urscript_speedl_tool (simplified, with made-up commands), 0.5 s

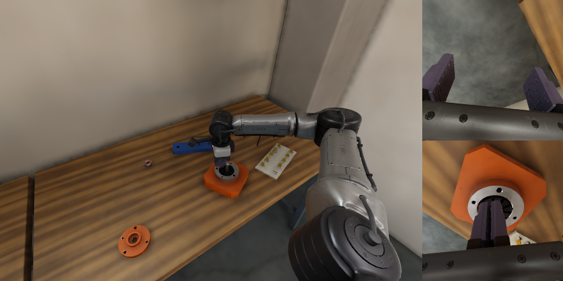R 33 549 524, 0 100 0, -14 0 99, 3. L -366 359 -72, 0 100 0, 26 0 97, 94. Base. Head -75 40. Camera 1517, 0 65 76, 100 0 0

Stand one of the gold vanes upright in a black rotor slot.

right: speedl(in_tool([-0.001, 0.000, 0.053, 0.00, 0.00, 0.00]), a=5)
right: rq_move(255)
left: speedl(in_tool([0.000, 0.000, 0.000, 0.00, 0.00, 0.00]), a=5)
left: rq_move(0)
set_base([0.000, 0.000, 0.000])
set_head([0.00, 0.00])
